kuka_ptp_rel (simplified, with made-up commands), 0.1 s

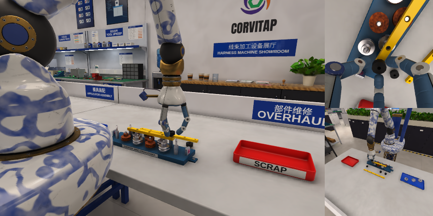R joints 22 32 13 122 -15 28 3, 439 -75 897, 0 0 -100, 100 -2 0, 31, tips 0 -23 146, 20 11 146, -21 12 147. Torso joints 590. Base. Camera -94 -361 1111, 84 50 -22, 52 -86 0

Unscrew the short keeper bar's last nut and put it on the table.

PTP_REL {A1 -1.73, A2 -0.14, A3 -2.03, A4 -0.03, A5 2.34, A6 -0.07, A7 10.54}
